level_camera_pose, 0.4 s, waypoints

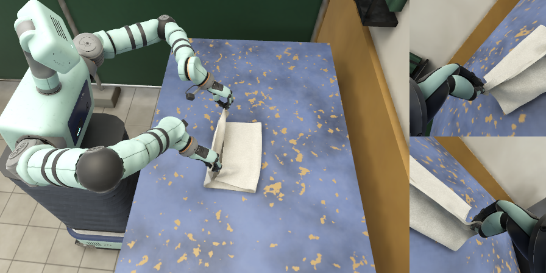R -12 866 477, 10 99 -4, 94 -11 -31, 0, tips 14 38 102, 18 44 104, 5 49 105. L 39 849 719, 11 99 -1, -99 11 10, 0, tips 14 -39 102, 18 -47 105, 4 -40 101. Base. Camera 979, -3 82 57, 100 4 0
R497717369510599496594489469000t500500500i500500500m500500500 L510712430511599499401511510000t500500500i500500500m500500500 B500500500

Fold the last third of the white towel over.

R507717368507600497594492466000t504529482i498479488m499487493 L520714429506600499401506509000t505470480i498525487m500503498
